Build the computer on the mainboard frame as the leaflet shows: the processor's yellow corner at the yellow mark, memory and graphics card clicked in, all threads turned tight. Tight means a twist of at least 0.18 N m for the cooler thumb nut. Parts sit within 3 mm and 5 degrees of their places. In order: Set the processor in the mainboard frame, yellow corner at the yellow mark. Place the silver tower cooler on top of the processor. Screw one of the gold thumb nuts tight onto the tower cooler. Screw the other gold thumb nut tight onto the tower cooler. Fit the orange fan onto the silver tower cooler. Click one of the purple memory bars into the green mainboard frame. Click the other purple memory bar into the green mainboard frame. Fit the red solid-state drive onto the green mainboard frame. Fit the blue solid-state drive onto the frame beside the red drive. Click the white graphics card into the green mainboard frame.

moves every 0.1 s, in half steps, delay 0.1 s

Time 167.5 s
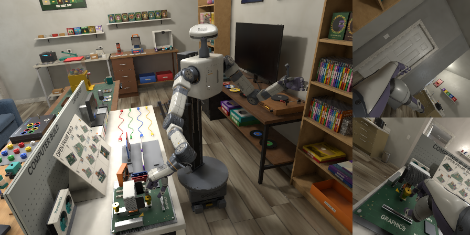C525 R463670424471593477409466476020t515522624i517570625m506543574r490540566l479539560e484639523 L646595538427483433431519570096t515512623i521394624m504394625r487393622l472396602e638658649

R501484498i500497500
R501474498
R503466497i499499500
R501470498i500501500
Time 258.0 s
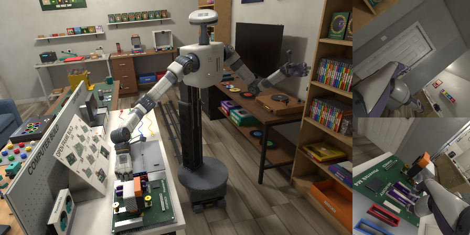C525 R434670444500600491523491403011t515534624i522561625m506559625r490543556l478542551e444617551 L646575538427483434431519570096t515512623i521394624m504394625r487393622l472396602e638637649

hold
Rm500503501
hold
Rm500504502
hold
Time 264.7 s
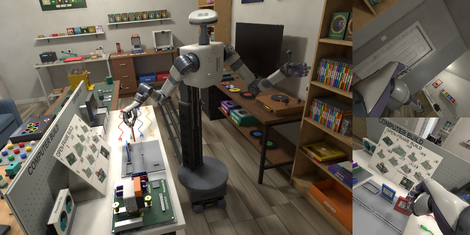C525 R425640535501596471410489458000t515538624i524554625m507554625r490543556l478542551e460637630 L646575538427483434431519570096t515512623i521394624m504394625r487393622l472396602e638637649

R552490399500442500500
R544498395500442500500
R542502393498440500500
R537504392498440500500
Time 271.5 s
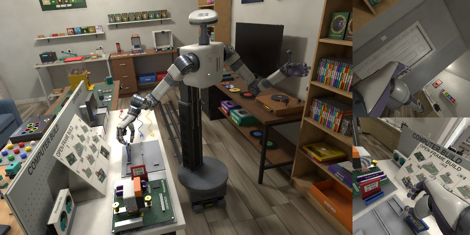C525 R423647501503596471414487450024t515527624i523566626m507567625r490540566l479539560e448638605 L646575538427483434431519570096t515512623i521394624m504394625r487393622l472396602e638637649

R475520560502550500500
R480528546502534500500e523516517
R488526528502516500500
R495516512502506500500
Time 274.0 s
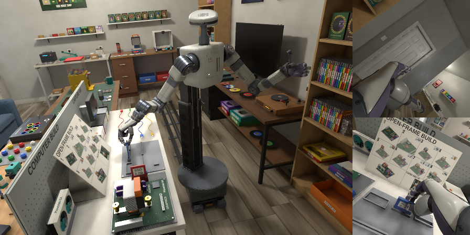C525 R417658512495596472403489480005t515534625i524554626m507554626r490540566l479539560e456643609 L646575538427483434431519570096t515512623i521394624m504394625r487393622l472396602e638638649

Rt503527488i497488494m499490494r500501498l500500498
Rt506542477i495481490m498483489r500500497l501500497
Rt507544473i494478488m498480487r500500497
Rr500500497l501501497
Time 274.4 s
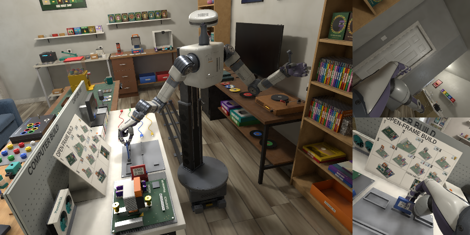C525 R417658512495596473403489480000t515538624i524553625m507553625r490540563l479539557e456643609 L645575538427483434431519570096t515512623i521394624m504394625r487393622l472396602e638638649

Ri494477488m498479487r500500497
Rr500500497l500500498
Rt507542474i494477488m498479487r500500497l500500498
hold
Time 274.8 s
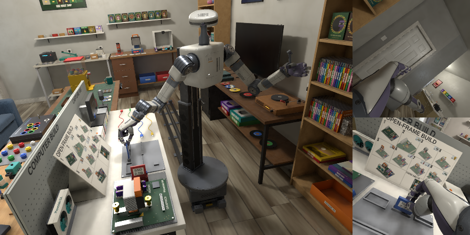C525 R417658512495596472403489480000t515538623i523554625m506554625r490540560l479539555e456643609 L645575538427483434431519570096t515512623i521394624m504394625r487393622l472396602e638638649

Ri495476487r500501497l500501498
R500490500
R500472500
R503456495500496500500r499501499l500501499e479486489
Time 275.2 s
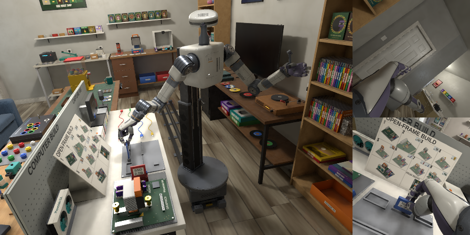C525 R417656512495596473403489480000t515538623i523553625m506554625r491541558l479540553e455643608 L645575538427483434431519570096t515512623i521394624m504394625r487393622l472396602e638638649

R507448486500490500500e471482484
R513454470500476500500e470478485
R520464456500458500500r500501499l500501499e467476490
R522476447500444500500e466472496
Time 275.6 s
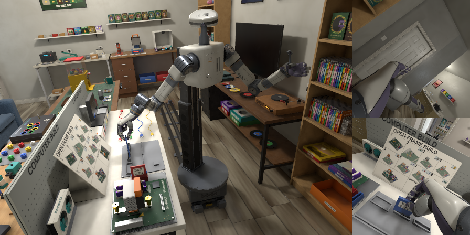C525 R420647507499596472407489464000t515538623i523553625m506554625r490542557l478541552e449638605 L646575538427483434431519570096t515512623i521394624m504394625r487393622l472396602e638637649

R524484445500440500500e466470496
R524488445498440500500e465466492
R526492444498440500500
R526494444498438500500
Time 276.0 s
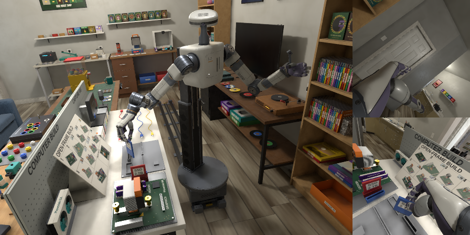C525 R426645496510596474430489430000t515538623i523553625m506554625r490542556l478542551e442632603 L645575538427483434431519570096t515512623i521394624m504394625r487393622l472396602e638637649

R525492442498438500500
R523494443500440500500
R525496440500438500500
R527498440498438499500
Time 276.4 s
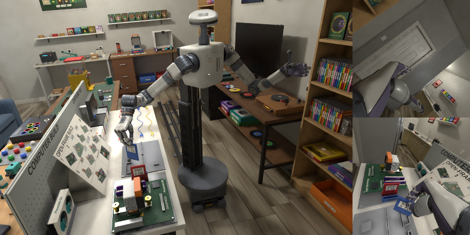C525 R431643484520596481466489407000t515538623i523553625m506554625r490542556l478542551e435624595 L645575538427483434431519570096t515512623i521394624m504394625r487393622l472396602e638637649

R527500442498440499500
R527504442500442500500
R527508440500442500500
R523518449498454500500
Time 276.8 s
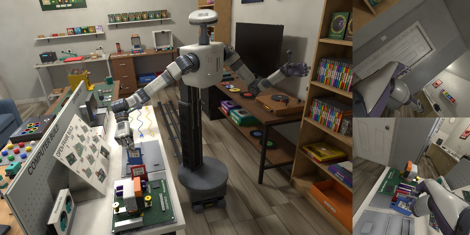C525 R436644474526596489502489401000t515538623i523553625m506554625r490542556l478542551e432619585 L645575538427483434431519570096t515512623i521394624m504394625r487393622l472396602e638637649

R516526465498470500500
R508526484498486500500
R503514495t506541475r500501499
R500504500500500500500
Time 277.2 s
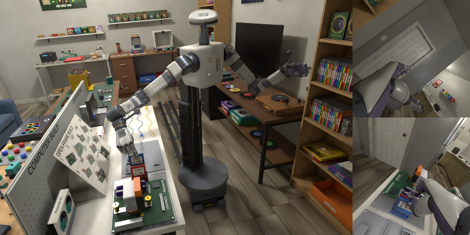C525 R439649468528596494521487403000t515538623i523553625m506554625r490542556l478542551e433618573 L645575538427483434431519570096t515512623i521394624m504394625r487393622l472396602e638637649

hold
hold
R501508496502504500500
R502516493501506498500
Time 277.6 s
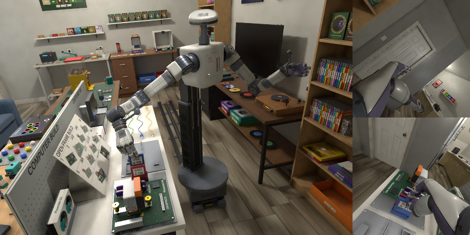C525 R439649468528596494520488403000t515538623i523553625m506554625r490543556l478542551e434618573 L646575538427483434431519570096t515512623i521394624m504394625r487393622l472396602e638637649

R503522495
R500522498
hold
hold
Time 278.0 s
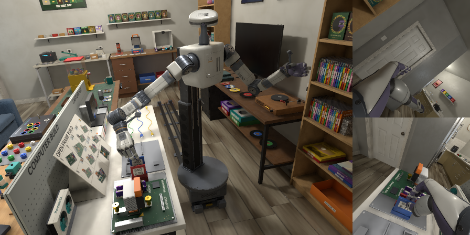C525 R439652467529596493518488402000t515538623i523553625m506554625r490543556l478542551e434619573 L646575538427483434431519570096t515512623i521394624m504394625r487393622l472396602e638637649

R500508500
hold
hold
R500520500
R500532500
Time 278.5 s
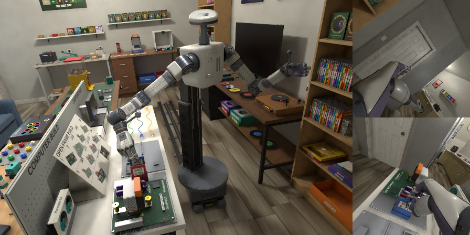C525 R440652467529596493518488402000t515538623i523553625m506554625r490543556l478542551e435619572 L646575538427483434431519570096t515512623i521394624m504394625r487393622l472396602e638637649

R499538502
R499542502
R498544500
R498542500
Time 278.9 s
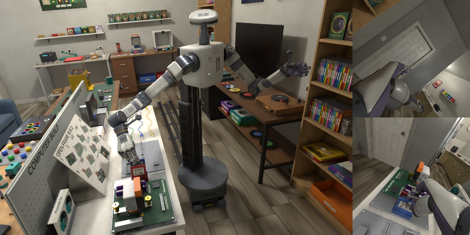C525 R440657467529596493518487402000t515538623i523554625m506554625r490543556l478542551e436621572 L646575539427483434431519570096t515512623i521394624m504394625r487393622l472396602e638637649

R498534500
hold
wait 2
R499512502
R499506502t504532484i496481491m499484490
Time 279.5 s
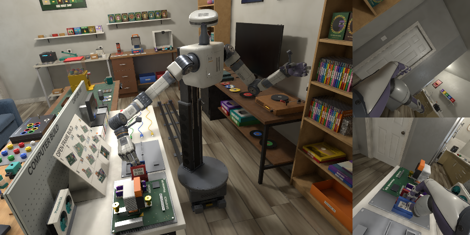C525 R440658467529596493518487402000t515538623i523553625m506554625r490543556l478542551e436621572 L646575539427483434431519570096t515512623i521394624m504394625r487393622l472396602e638637649

R498506500t501512496i499493497m500494497
R498506500502500500500t500499500i500501500m500501500
Rt500497500i501503500m501503500
Rt500495500i500505500m500505500
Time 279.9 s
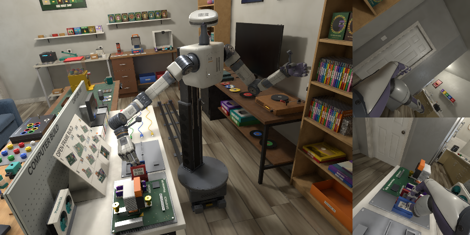C525 R439658467529596494518488402004t515537624i524555626m506555625r490543556l478542551e436621572 L646575538427483434431519570096t515512623i521394624m504394625r487393622l472396602e638637649

hold
Rt500498500
Rm500504501
hold
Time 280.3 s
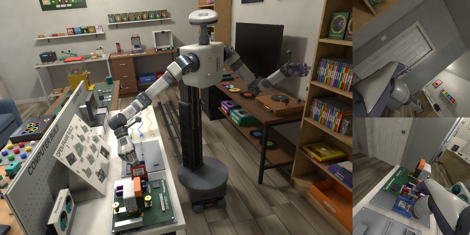C525 R439659467529596494518488402011t515533624i524559625m506558624r490543556l478542551e436621573 L646575538427483434431519570096t515512623i521394624m504394625r487393622l472396602e638637649

Rm500504501
hold
Rm500505502
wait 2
R499482496
R494464491500502502500t500494500i500507500m500513501r500499502l500499501
R475460475494508510500t500482501i500519500m500527500r500498506l500500503
R454472462490516519500t500471501i500530500m500529499r500499504l500499504
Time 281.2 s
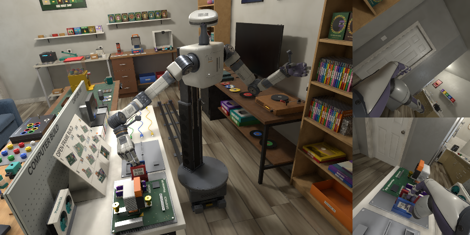C525 R438654466528596493517488402019t514530624i524563625m506566626r490542557l478541551e435619572 L645575538427483434431519570096t515512623i521394624m504394625r487393622l472396602e638637649

R434480448486524526500t500464500i500536500m500533499r500497504l501497504
R422482441482528529500t501470498i500529498m500524499r500499505l501498505
R415478438481528531500m500515500e496478474
R416472442481528533500
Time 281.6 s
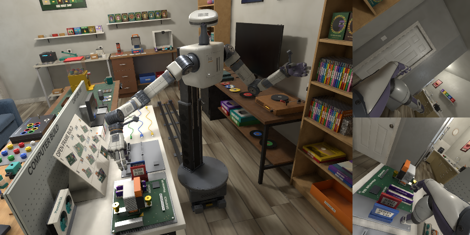C525 R424650455509598480503480402096t515492624i524603625m506603625r490540563l479539557e434615567 L646575538427483434431519570096t515512623i521394624m504394625r487393622l472396602e638637649

R417464446481530533500r500500502l500500502
R418460450481530533500
R418454452481528533500
R419448454481528533500
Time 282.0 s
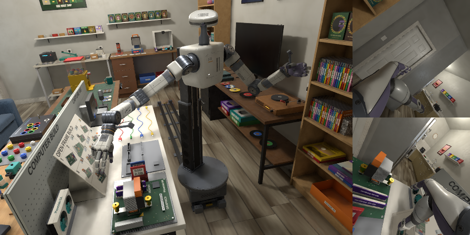C525 R406643444482593469490467406096t515488623i523601626m506606625r490540566l478539560e435611560 L646575538427483434431519570096t515512623i521394624m504394625r487393622l472396602e638637649

R424440457481528533500
R426432460481528533500
R433426463481528531500
R438422464481528531500
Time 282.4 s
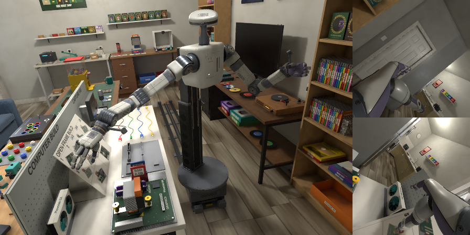C525 R390630435456582464482453414096t515488623i523601626m506606625r490540566l478539560e438608551 L646575538427483434431519570096t515512623i521394624m504394625r487393622l472396602e638637649

R448414463482526529500
R462410462486524526500
R480406460489520521500
R496410460492514516500
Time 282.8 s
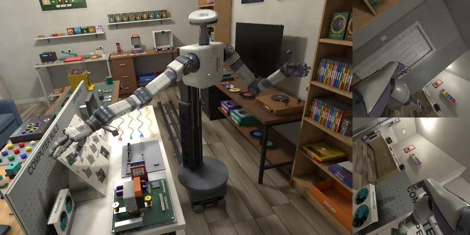C525 R379612427436568465478440424096t515488623i523601626m506606625r490540566l478539560e444601539 L645575538427483434431519570096t515512623i521394624m504394625r487393622l472396602e638638649

R508426467495508512500
R513448478
R510474489
hold
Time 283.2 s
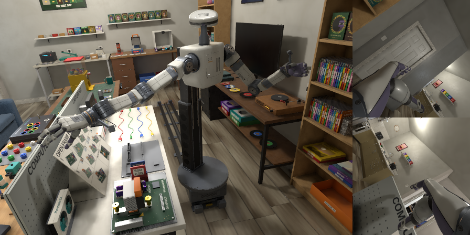C525 R381598422430563466478436427096t515488623i523601626m506606625r490540566l478539560e446593534 L646575538427483434431519570096t515512623i521394624m504394625r487393622l472396602e638638649

hold
hold
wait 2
Rr500500504
Ri499504498m499500500r499499521l502496510
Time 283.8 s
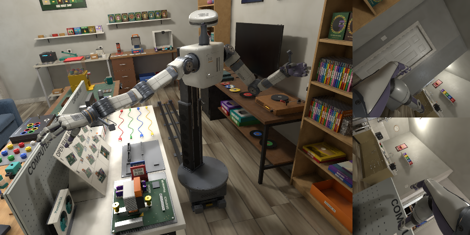C525 R381598421430563466478436427096t515488623i523601626m506606625r490540566l478539560e446593534 L646575538427483434431519570096t515512623i521394624m504394625r487393622l472396602e638638649

Ri498504498m498500500r497522548l500507536
Rr497553552l495538548
Rr498565533l491566531
Rr500543509l493553510
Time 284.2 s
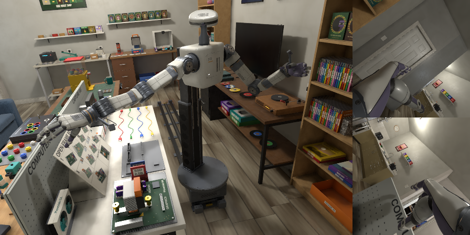C525 R381598421430563466478436427096t515488623i521601626m504606625r487584624l475571609e446593534 L646575538427483434431519570096t515512623i521394624m504394625r487393622l472396602e638638649

Rr501519498l498529495
Rr500509498l500511495
hold
Rl500504498
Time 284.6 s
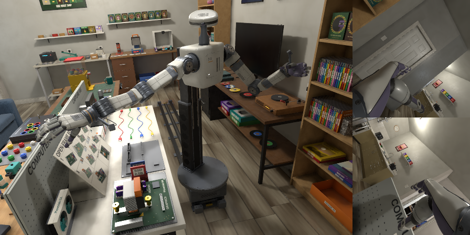C525 R381598421430563466478436427096t515487623i521601626m504606625r488606621l472602603e446593534 L646575538427483434431519570096t515512623i521394624m504394625r487393622l472396602e638638649

Rr500501500l500502499
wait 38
R500504500 L500504500
R500514500e496508501 L500514500e500514500
R500526500e496520501 L500526500e500528500
R500536500e498534500 L500536500e502538500
